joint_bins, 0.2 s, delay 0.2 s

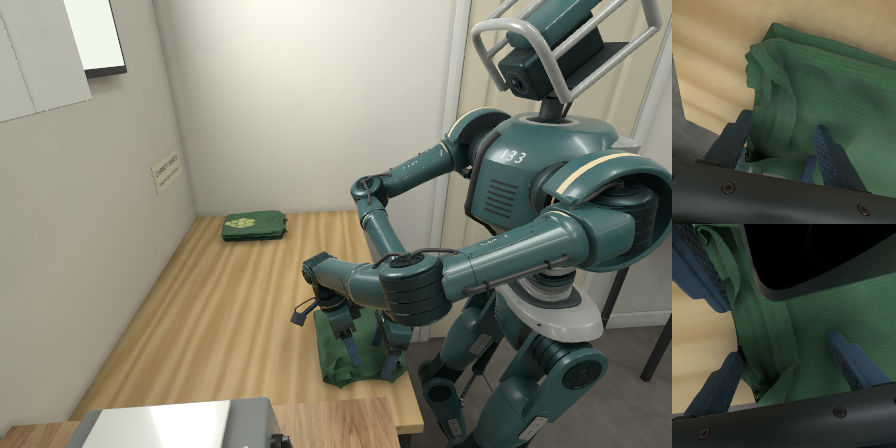R joints 67 1 -106 95 -128 80 -80, 345 74 821, 22 0 -98, 5 -100 1, 85. L joints 78 12 -108 76 -85 86 71, 408 73 842, -32 20 -92, 8 -97 -24, 61. Torso joints 451. Base. Camera 483 679 1458, -6 -90 -44, -100 7 -2

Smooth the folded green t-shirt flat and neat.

128 128 128 128 128 128 128 196 128 128 128 128 128 128 128 141 128 128 128 128
